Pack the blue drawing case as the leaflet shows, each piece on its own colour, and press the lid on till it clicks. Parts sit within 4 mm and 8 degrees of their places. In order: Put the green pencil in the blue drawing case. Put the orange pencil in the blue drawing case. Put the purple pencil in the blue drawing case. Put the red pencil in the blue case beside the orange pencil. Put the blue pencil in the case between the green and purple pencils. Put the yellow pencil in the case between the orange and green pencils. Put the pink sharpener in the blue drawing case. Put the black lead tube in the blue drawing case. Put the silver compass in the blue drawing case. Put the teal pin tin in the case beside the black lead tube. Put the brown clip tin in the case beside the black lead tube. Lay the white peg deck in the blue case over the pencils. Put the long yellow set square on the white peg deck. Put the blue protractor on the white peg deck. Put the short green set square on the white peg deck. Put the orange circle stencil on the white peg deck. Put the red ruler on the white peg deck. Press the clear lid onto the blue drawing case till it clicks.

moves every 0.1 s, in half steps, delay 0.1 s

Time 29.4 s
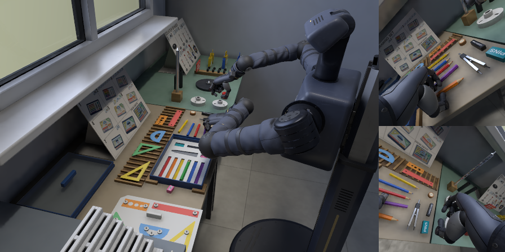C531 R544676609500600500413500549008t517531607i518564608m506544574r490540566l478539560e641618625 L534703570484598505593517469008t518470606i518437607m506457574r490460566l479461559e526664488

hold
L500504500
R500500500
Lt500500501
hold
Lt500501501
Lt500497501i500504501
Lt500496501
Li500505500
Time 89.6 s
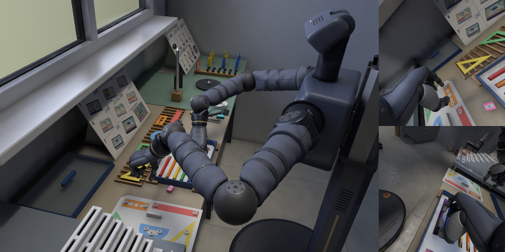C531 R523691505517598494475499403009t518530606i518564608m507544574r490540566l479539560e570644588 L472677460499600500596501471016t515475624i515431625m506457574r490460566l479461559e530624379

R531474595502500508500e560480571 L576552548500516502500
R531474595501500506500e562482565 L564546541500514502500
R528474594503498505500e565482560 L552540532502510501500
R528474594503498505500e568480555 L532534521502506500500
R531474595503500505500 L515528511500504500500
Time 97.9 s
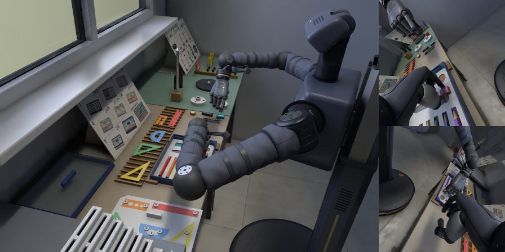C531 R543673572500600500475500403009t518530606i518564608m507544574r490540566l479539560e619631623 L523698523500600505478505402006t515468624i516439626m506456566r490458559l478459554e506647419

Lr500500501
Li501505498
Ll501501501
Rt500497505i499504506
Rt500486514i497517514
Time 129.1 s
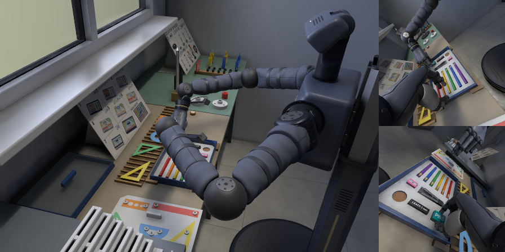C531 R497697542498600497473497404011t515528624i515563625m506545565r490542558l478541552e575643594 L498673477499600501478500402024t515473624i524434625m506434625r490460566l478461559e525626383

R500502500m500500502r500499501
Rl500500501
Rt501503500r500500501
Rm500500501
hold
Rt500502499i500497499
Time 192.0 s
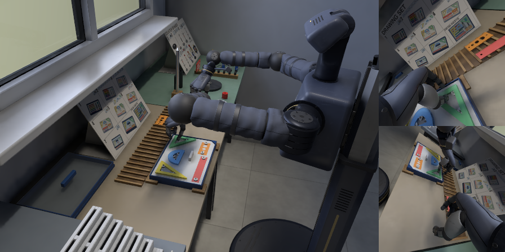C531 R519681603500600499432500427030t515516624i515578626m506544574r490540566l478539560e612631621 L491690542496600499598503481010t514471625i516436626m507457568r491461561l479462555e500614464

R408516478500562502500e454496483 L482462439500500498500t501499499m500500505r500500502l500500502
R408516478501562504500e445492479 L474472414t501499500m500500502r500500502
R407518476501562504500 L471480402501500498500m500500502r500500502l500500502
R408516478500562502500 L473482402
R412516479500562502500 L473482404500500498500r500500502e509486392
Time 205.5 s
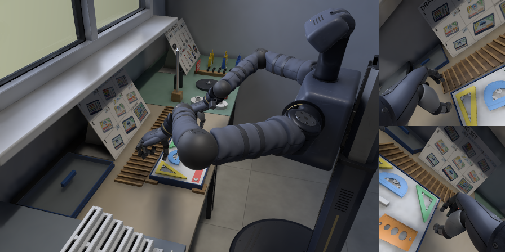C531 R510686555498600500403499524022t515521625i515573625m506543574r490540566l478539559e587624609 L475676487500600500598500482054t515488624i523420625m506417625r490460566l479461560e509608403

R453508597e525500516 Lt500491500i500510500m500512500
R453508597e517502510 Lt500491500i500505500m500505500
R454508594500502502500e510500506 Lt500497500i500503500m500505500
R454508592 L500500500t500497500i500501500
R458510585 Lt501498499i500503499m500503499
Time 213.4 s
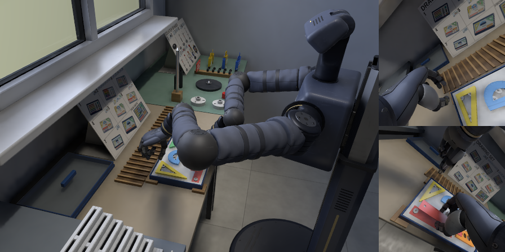C531 R517687495498600501403498526012t515529624i515567626m506543567r490540560l480538555e559639567 L475676487500600500598500482027t515474624i523432626m506432625r490460566l478461560e509608403

R501516498e505520497
Re502506500
hold
R500498500500502500500
hold
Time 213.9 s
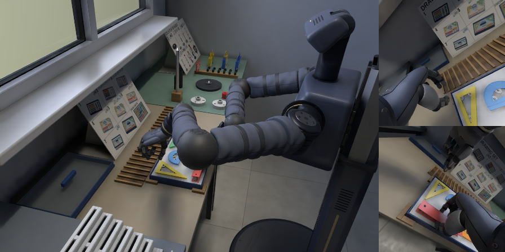C531 R517690493498600501403497526012t515529624i515567626m506543567r490540560l480538555e560644566 L475676487500600500598500482027t515474624i523432626m506432625r490460566l478461560e509608403

R500500502
hold
R500500500
hold
R500502498502498500500
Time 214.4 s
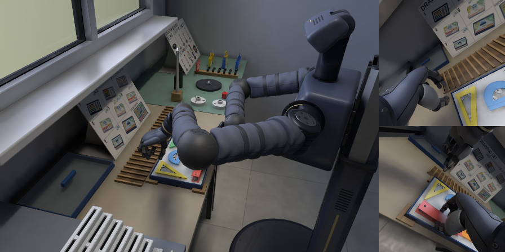C531 R517690493498600501404497527012t515529624i515567626m506543567r490540560l480538555e560644565 L475676487500600500598500482027t515474624i523432626m506432625r490460566l478461560e509608403

R500506500504496501500
R500508500504496501500
R502510500502496500500e503514497
R502510500e508524498
R500510500e508524498
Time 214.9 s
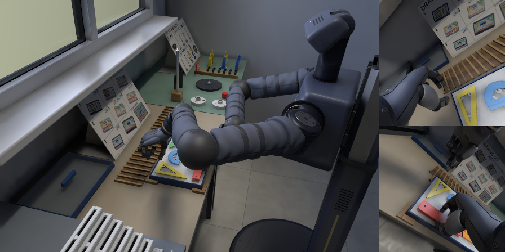C531 R517692493498600503403497524012t515529624i515567626m506543567r490540560l480538555e560645565 L475676487500600500598500482027t515474624i523432626m506432625r490460566l478461560e509608403

Re503512497
hold
R500500500500500502500
hold
hold
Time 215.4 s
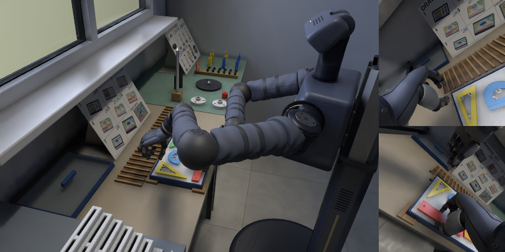C531 R517693493497600504403496524012t515529624i515567626m506543567r490540560l480538555e561648565 L475676487500600500598500482027t515474624i523432626m506432625r490460566l478461560e509608403

Rt500503499i500497499 L483502496
Rt499500500i500499500 L461504493
Rt500498500i500501500 L435506490500502502500e498498507
Rt500497500i500503500 L415506489
R500492500t500496500i500504500 L406506487501502504500
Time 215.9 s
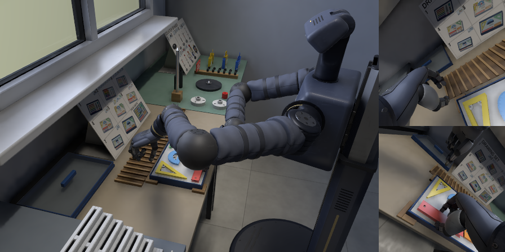C531 R517693493497600504403496524013t514528624i515569626m506543567r490540560l480538555e561648565 L464677485499600500598501481027t515474624i523432626m506432625r490460566l478461560e509608404

R503482503t500495500 L403510484499502504500
R506466515t500496500m500500501r500500501l500500501 L403508484501504504500
R511456534i500500499m500500504r500500502 L403508486501504506500
R521464565500500498500m500500505l500501503 L401508486e484506533
R529476588i500499500m500500505r500500502l500501503 L403508486501502504500e481506540
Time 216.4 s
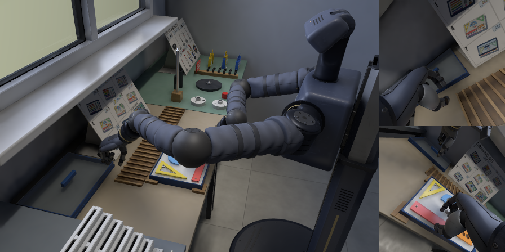C531 R519686498497600503403496523020t514523624i515572625m506543570r491540562l479538556e561645568 L437679481497600501598503478027t515474624i523432626m506432625r490460566l478461560e506610408

R532482599498500499500r500500502 L404508488501504506500e480512544
R532484599m500500502r500500502 L404508488
R532484599500500498500r500500502l500500501 L405508485501502504500
R531484597e568480588 L410506486501502506500
R531484597500500498500r499500502e578478587 L422508487
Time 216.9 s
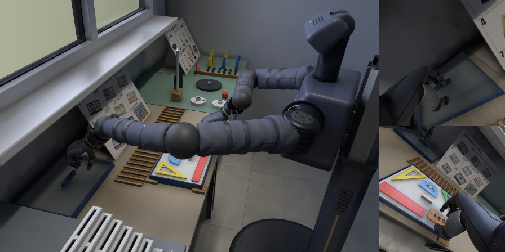C531 R528681525498600502403498524020t514523624i515572626m507543574r491540565l479539559e575643593 L411682477494600502597506476027t515474624i523432626m506432625r490460566l478461560e501615422

R534484599e586478579 L438512493499502504500
R534484599500500498500e596478575 L462516497
R532484599498500499500e604478566 L483518498
R531484595498500499500e608476559 L496512499
R532484591 L500506500
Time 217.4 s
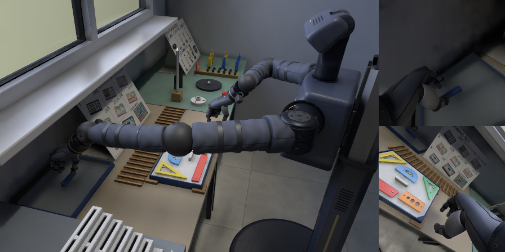C531 R537677553499600500403499524020t514523624i515572626m507543574r490540566l479539560e600637615 L399685475492600501596508475027t515474624i523432626m506432625r490460566l478461560e498623436

R527486580500500498500
R521490567
R514494548
R510496530
R506498515
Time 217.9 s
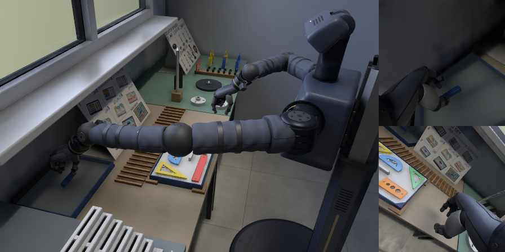C531 R543673571500600500403500523020t514523624i515572626m507543574r490540566l479539560e623632623 L399686475492600501596508475027t515474624i523432626m506432625r490460566l478461560e498624436

hold
hold
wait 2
L500504500
L502510500502500500500
L502518500
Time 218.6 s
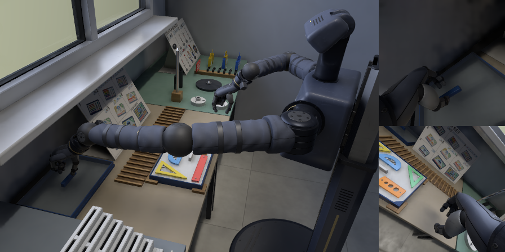C531 R543673572500600500403500523020t514523624i515572626m507543574r490540566l479539560e625632623 L399686475492600501596508475027t515474624i523432626m506432625r490460566l478461560e498624436

L500524498
L500524500
L500520500
L500514500
L502512500
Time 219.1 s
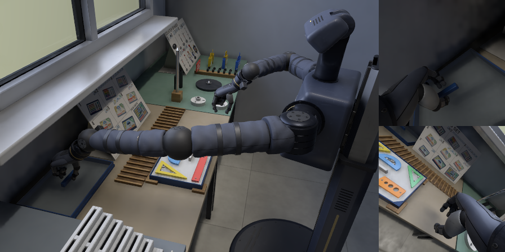C531 R543673572500600500403500523020t514523624i515572626m507543574r490540566l479539560e625632623 L399691475492600502596508475027t515474624i523432626m506432625r490460566l478461560e498627438

hold
L500502500
hold
hold
Lt500496500i500505500m500504500
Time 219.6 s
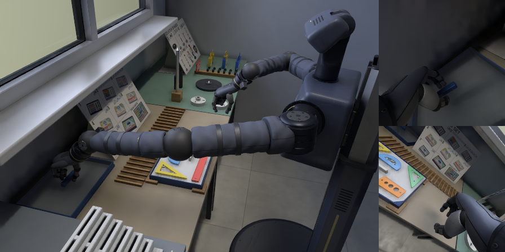C531 R543673572500600500403500523020t514523624i515572626m507543574r490540566l479539560e625632623 L399693475492600502596508475027t515474624i523432626m506432625r490460566l478461560e498628438

Lt500495500i500506500m500505500
Li500506500
Lt500495500i500506500m500505500
Lt500495500i500506500m500505500
Lt500495500i500507500m500505500
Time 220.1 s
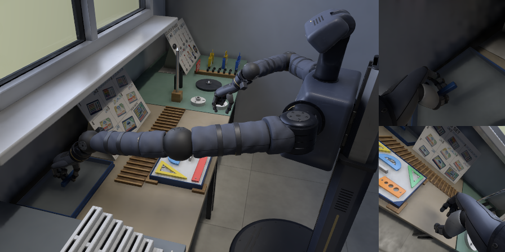C531 R543673572500600500403500523020t514523624i515572626m507543574r490540566l479539560e625632623 L399693475492600502596508475017t515470625i524439626m506438625r490460566l478461560e498628438

Lt500495500i500501499m501500500
Lt500494500m500499500
Lt500494498i499506498m500503499l501500499
Lt501487495i498511497m499508497r500500497l501500498
R498500500 Lt502480492i497515495m499511495l501500497
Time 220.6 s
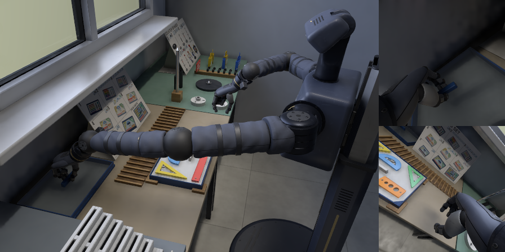C531 R543673572500600500403500523020t514523624i515572626m507543574r490540566l479539560e625632623 L399693475492600502596508475011t515466625i524441626m506440625r490460566l479461560e498628438

L500502500t502479492i497514495r500500497
Lr500500497l501500497
L501502498t503479492r500500497
Lr500500497l500500498
R500500498 Lr500500497l500500498
hold
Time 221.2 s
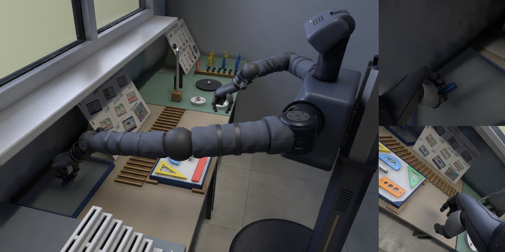C531 R543673572500600500403500523020t514523624i515572626m507543574r490540566l479539560e625632623 L399693475492600502596508475009t515466624i523442626m506442625r490460561l479461555e498628438

Lr500499498l501501500
Li499511496
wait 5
L500502502
hold
hold
L500494500
L500484500
L500468500500502502500
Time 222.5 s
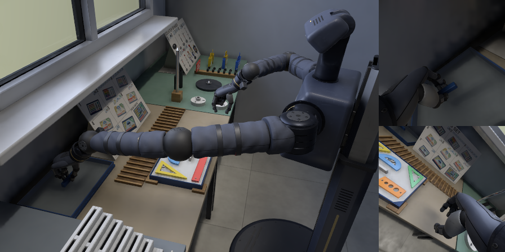C531 R543673572500600500403500523020t514523624i515572626m507543574r490540566l479539560e625632623 L399693475492600502597508475009t515466624i525442626m506442625r490459559l479461554e498628438

L506452500
R502498501 L528444495
L551444491e513436422
L571458486
L581472485
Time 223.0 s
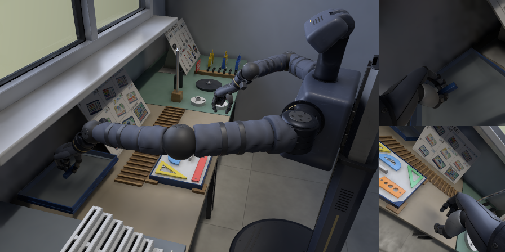C531 R543673572500600500403500523020t514523624i515572626m507543574r490540566l479539560e625631623 L405681474491600502596509474009t515466624i525443626m506442625r490459559l479461554e500618426

L583484485
L583490487
L583492487e533488436
L585494484e533494442
L585494486e535500444
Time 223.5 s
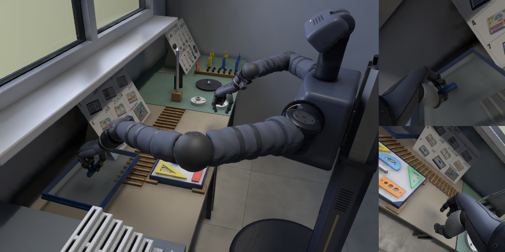C531 R543673572500600500403500523020t514523624i515572626m507543574r490540566l479539560e625631623 L427677470491600502596510474009t515466624i525443626m506442625r490459559l479461554e508611404

L583496487e534508448
L584494489500498498500e535506452
L584494491e534508456
L583494495e531512461
L584494499e529506468
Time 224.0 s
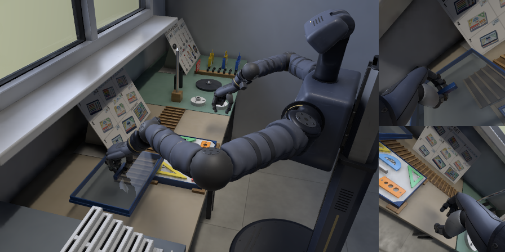C531 R543673572500600500403500523020t514523624i515572626m507543574r490540566l479539560e625632623 L450676466491600502596509475009t515466624i525443626m506442625r490459559l479461554e518613390

L584496507
L582494514
L580494523
L578494532
L573492543
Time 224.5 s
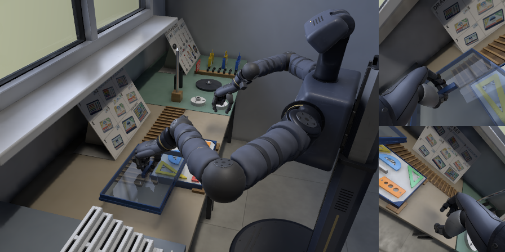C531 R543673572500600500403500523020t514523624i515572626m507543574r490540566l479539560e625632623 L473674469491600502596509475009t515466624i525443626m506442625r490459559l479461554e523614384

L565494553
L557494562500500498500
L548494568e447470576
L541494572e447468584
L538494575e451472591
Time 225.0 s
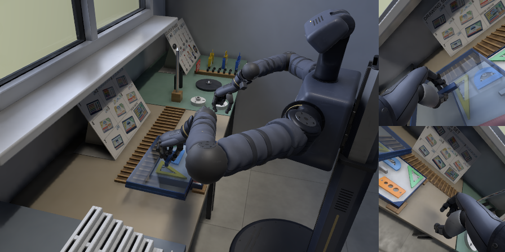C531 R543673572500600500403500523020t514523624i515572626m507543574r490540566l479539560e625631623 L490673484491600502597509475009t515466624i525443626m506442625r490459559l479461554e513610397

L536496577e456482600
L534498576e464484600
L533506574e470492601
L531514571e477500595
L524526554
